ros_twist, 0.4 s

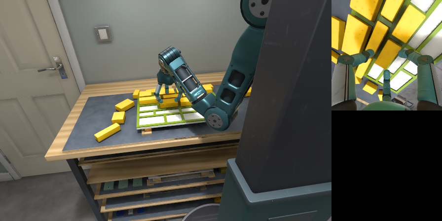R 393 202 983, 17 1 -99, -99 1 -17, 64, tips 0 -43 153, 34 20 152, -34 20 152. Base. Camera -350 282 1404, 83 -7 -55, -12 -99 -5

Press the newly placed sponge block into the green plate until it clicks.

twist: {linear: {x: 0.055, y: 0.000, z: -0.027}, angular: {x: -0.02, y: -0.01, z: 0.00}}
gripper: {position: 0.064}
thumb: {thumb_x: 0.000, thumb_y: 0.004, thumb_z: -0.001}
index: {index_x: 0.000, index_y: 0.000, index_z: 0.000}
middle: {middle_x: -0.002, middle_y: 0.003, middle_z: 0.000}
cmd_vel: {linear: {x: 0.000, y: 0.000}, angular: {z: 0.000}}
